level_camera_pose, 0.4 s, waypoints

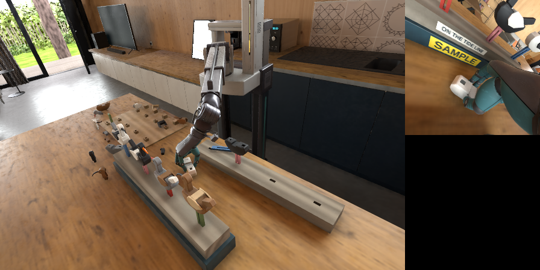R -122 588 684, -1 100 -2, -94 -2 -33, 28, tips 15 25 122, 24 67 123, 6 67 123, -7 28 64, -17 31 57. Base. Camera 1541, -6 54 84, 99 11 0
R469647421499600498406498467028t500500500i500500500m500500500r500500500l500500500 B500500500

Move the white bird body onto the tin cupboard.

R469647421499600498406498467043t500492500i500509500m500509500r500500504l499501504
